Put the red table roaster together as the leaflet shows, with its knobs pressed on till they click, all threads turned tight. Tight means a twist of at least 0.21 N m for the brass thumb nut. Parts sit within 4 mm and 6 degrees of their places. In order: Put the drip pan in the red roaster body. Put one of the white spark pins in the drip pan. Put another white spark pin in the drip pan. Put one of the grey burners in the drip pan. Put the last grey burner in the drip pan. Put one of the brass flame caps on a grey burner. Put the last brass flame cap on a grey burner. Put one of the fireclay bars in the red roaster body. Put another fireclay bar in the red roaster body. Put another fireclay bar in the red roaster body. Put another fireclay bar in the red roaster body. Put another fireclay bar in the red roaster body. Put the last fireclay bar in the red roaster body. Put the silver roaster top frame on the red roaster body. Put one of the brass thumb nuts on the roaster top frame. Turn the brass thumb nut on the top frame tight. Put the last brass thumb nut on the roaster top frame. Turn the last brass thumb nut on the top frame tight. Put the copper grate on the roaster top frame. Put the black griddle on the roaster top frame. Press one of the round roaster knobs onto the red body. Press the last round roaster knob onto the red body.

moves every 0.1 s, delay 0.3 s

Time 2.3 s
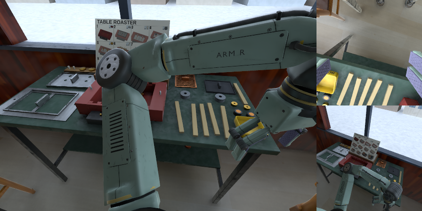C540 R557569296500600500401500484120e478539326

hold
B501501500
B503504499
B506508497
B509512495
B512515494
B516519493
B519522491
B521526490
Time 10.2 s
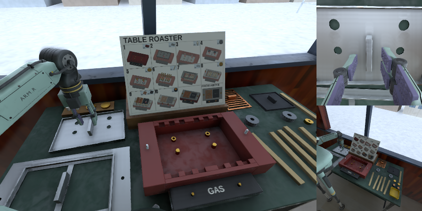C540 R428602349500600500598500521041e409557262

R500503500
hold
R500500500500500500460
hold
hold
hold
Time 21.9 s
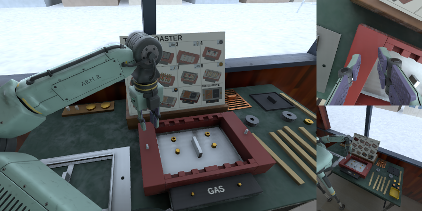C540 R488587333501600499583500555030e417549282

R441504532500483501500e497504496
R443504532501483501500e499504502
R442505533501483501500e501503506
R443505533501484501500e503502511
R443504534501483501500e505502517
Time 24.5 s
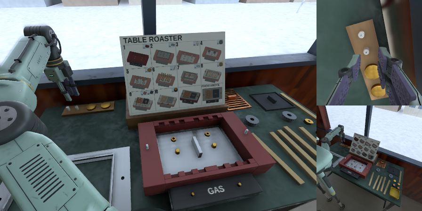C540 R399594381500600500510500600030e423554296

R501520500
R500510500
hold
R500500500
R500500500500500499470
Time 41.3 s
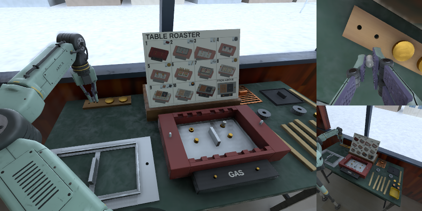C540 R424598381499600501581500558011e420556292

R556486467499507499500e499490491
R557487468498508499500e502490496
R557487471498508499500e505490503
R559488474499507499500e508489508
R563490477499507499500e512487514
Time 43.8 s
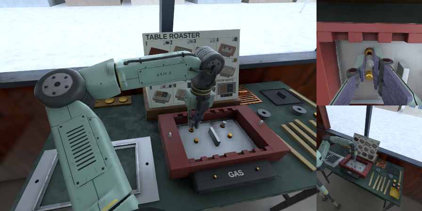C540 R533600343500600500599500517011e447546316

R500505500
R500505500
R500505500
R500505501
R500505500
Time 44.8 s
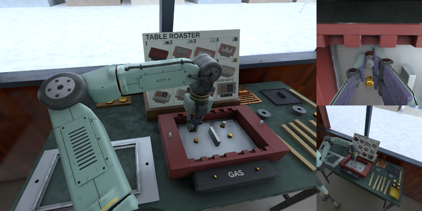C540 R533605343500600500599500516011e447549317

R500501500500500500513
hold
hold
hold
hold
hold
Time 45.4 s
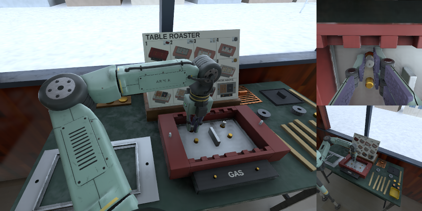C540 R533606343500600500599500516017e446550317

R500488500
R500474500500500500540e503486496
R500456500500500500540e505478493
R500446500500500500540e507476493
R500449500500500500540e508479494
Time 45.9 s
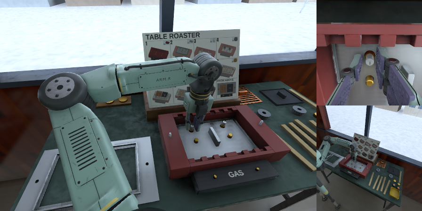C540 R533602343500600500599500516024e447549317

R501462500500500500537e507484496
R501480500
hold
R499500500
hold
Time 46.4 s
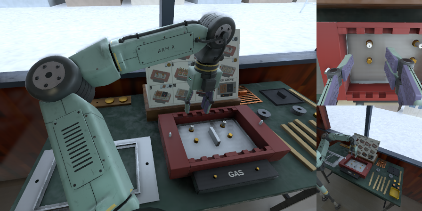C540 R533579343501600501599499516059e449538314

hold
B500497500
B499491500
B498485500
B497479500
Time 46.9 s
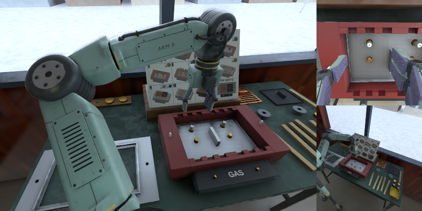C540 R533578343500600500599500516074e450538314

B497474501
B497470501
B496465501
B495461501
R501500500 B495460501
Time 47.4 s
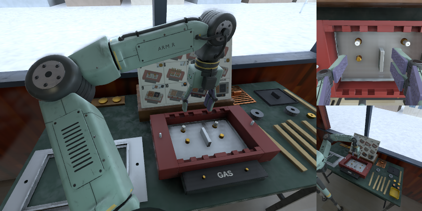C540 R533578343500600500599500516074e448538314

B495459501
B495458501
B495458500
B495459500
B495461501
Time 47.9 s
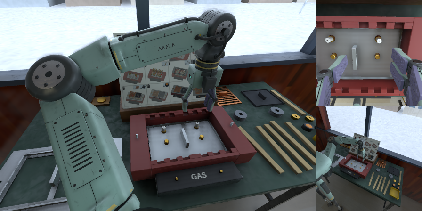C540 R533578343500600500599500516074e448538314

B495465501
B496468501
B497473501
B497478501
B498484500
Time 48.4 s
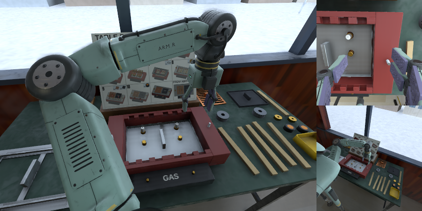C540 R533578343500600500599500516074e448538314

B499490500
B499495500
hold
hold
hold
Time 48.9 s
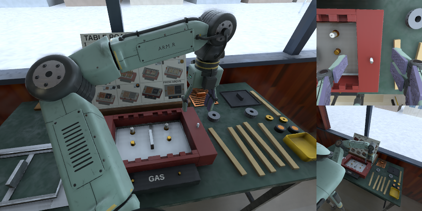C540 R533578343500600500599500516074e450537314

hold
hold
R504502503
R507503505
R509504506
R509504506
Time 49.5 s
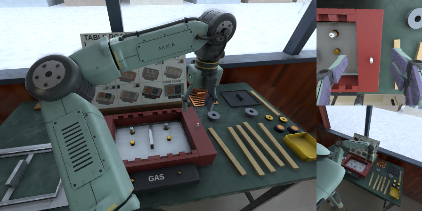C540 R533578343500600500599500516074e450538314

R509504507
R508504507
R508504506
R508504506
R509504506e509498504
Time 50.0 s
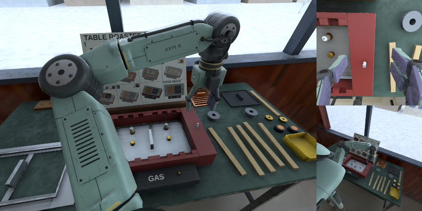C540 R537580347500600500599500516074e454539317

R509504507
R509503506
R508504506
R508504506
R509504506
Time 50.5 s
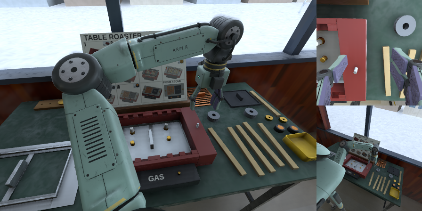C540 R542583350500600500599500516074e458539320

R509504506
R509504507500501500500
R513506510e513501506
R518509514e519502508
R528516520e529508513
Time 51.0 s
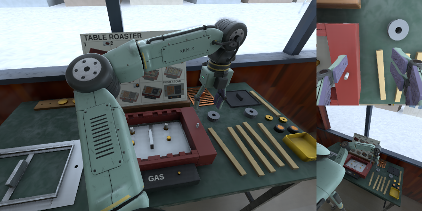C540 R547585353500600500599500516074e463540322

R536522526e538513517
R530524521e530513513
R519522513e518511508
R508513506
hold
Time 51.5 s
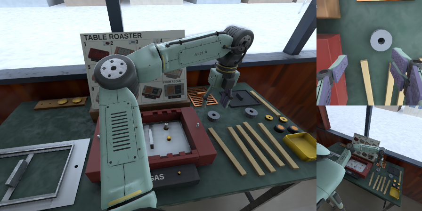C540 R559591362500600499599500515074e476544328

R500500500
hold
R500501500
R500508500
R499517500
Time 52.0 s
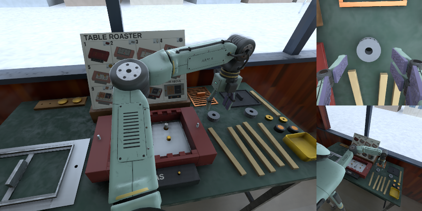C540 R564597366500600500599500515074e481547330

R499525500
R499527500
R500524500e499509503
R500517500e498505501
R500508500
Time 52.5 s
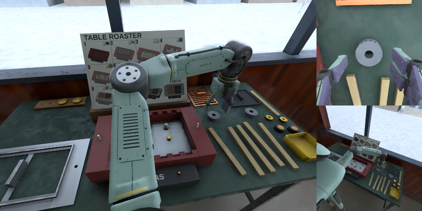C540 R564604366500600500599500515074e480550331

hold
hold
R500499500500500500466
hold
R500500500
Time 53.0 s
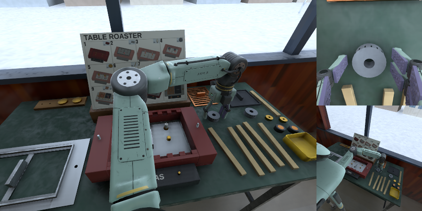C540 R564611366500600500599500515074e480553332

hold
hold
hold
hold
hold
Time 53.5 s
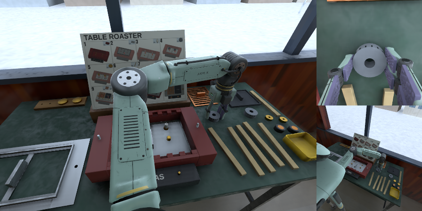C540 R564611366500600500599500515052e480553332

hold
hold
hold
hold
R500489500
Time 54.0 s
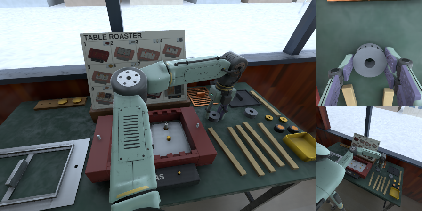C540 R564611366500600500599500515051e480553332

R500475500
R497459501e501481494
R494451502e502476492
R489458502e497480492
R482474499e488488493
R466485492e469492489
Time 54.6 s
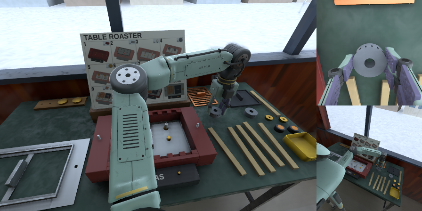C540 R563602366500600500599500515051e480549331

R451489482e453494483
R443491476e444496477
R439493472e442497471
R438496471e443500467
R439497470e447504464
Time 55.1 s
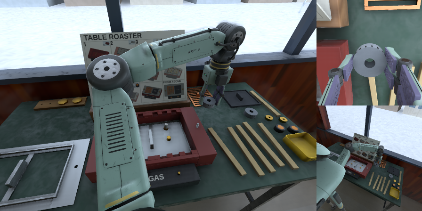C540 R549588363500600501599500515051e468542325

R439497470e449506460
R440497470e453508457
R439497470e455512454
R439498470e458516451
R440501471e464511445
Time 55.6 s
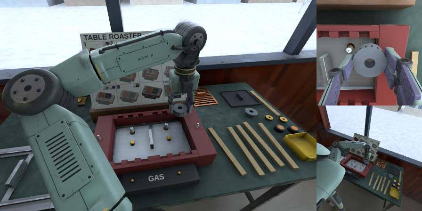C540 R516585348501600501599499515051e437543307

R442507472e469504437
R452517476e476508445
R465526482e485504455
R481531491e492503473
R493529497e496506489
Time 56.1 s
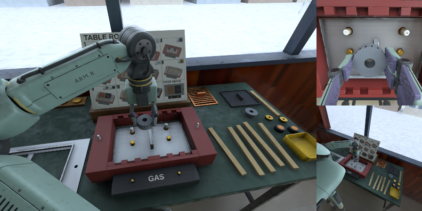C540 R484586332501600501599499515051e416549278

R500518500e498506499
hold
hold
hold
R500500500
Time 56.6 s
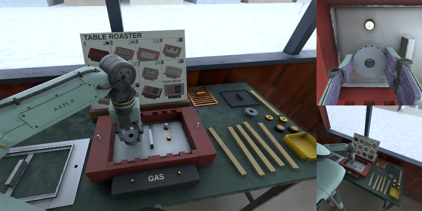C540 R475599327500600500599500515051e411552265

R500502500
R499504500
R499504500
R500504500
R500505500
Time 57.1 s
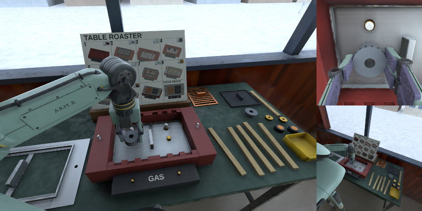C540 R475600328500600500599500515051e410552265

R500505500
R500504500
R500504500
R500504500
R500504500
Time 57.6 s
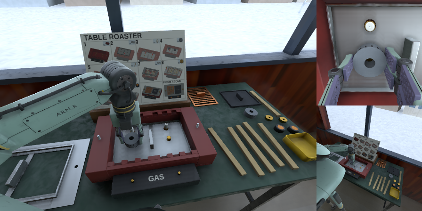C540 R474603328500600500599500515051e410554265

R500504500
R500505500
R500504500
R500504500
hold
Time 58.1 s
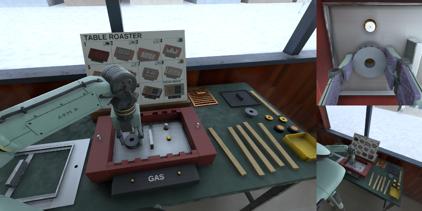C540 R474605328500600500599500515051e410556265

hold
R500500500
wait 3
R500500500500500500512
hold
hold
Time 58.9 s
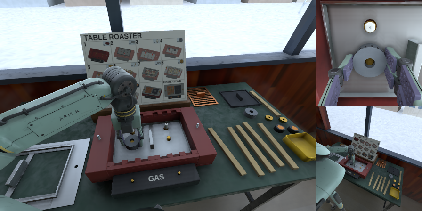C540 R474606328500600500599500515051e409556266

hold
hold
hold
R500490500
R500479500
R502466501e505483502
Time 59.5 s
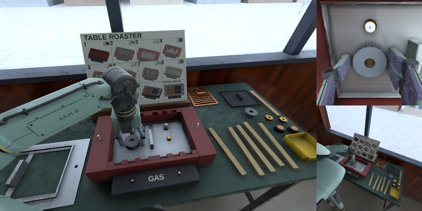C540 R474606328500600500599500515063e409556266

R507458502499500500510e508477506
R524462508e515471521
R542473514e522472537
R555485519e528474548
R560494520e530488556
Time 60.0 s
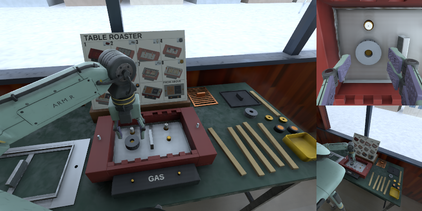C540 R476593328500600500599500515064e412550267

R561499521e533498559
R561502521e538500556
R563502521e542506556
R563502521e546505551
R560503520e548498540
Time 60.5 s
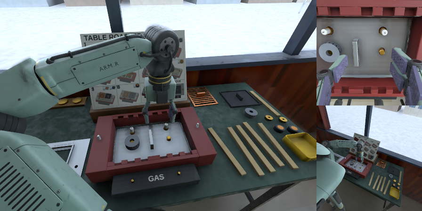C540 R503585337500600499599501515074e427540292

R561503520e551495534
R562504521e554498531
R562505521e555513533
R562506521
R562508521
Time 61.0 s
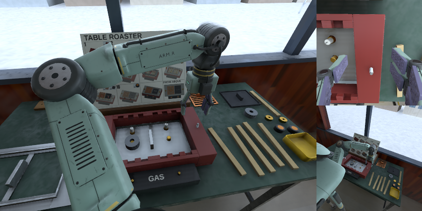C540 R536586348499600499599501515074e453540317

R561510521e560508515
R562511521e562507510
R561512521e563509505
R561513520e565513501
R559514520e566514495
